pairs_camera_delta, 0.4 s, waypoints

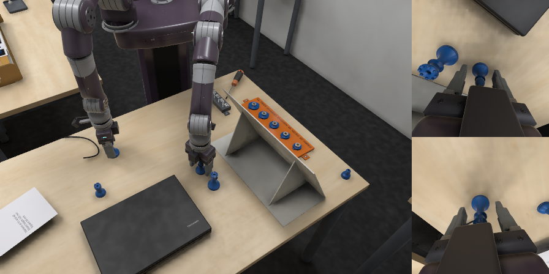R -353 36 1173, 0 66 75, 20 74 -64, 68. L -19 107 1134, 0 65 76, -80 -45 40, 60. Base. Camera 942, 0 -67 -75

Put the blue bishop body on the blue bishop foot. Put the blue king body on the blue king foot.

R: position x=+0 y=+18 z=+20 rotation rx=-0.2 ry=+0.0 rz=+0.0 | L: position x=-1 y=+8 z=+8 rotation rx=-0.3 ry=+0.0 rz=+0.0 | base forward=+0 left=+0 turn_left=+0.0
